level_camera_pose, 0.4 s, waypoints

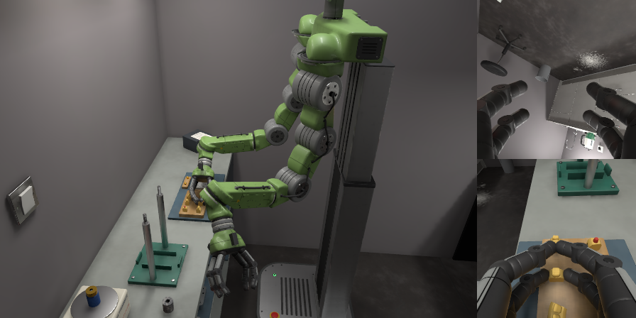R -147 873 1238, -7 58 -81, -100 0 9, 0, tips 18 -6 146, 18 6 146, -18 14 146, -18 -16 147. L 2 755 680, 23 65 -73, 83 26 50, 66, tips 18 41 147, 18 -41 147, -18 -41 147, -18 41 147. Base. Camera 1711, 1 48 88, 100 -1 0
R463718560493558419400500509000t500500500i500500500m500500500r500500500 L501689420523565427583526550066t500500500i500500500m500500500r500500500 B500500500

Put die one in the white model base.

R463711561489558419401500514000t500503499i500496497m500494498r500506498 L501689420523564427583526550066
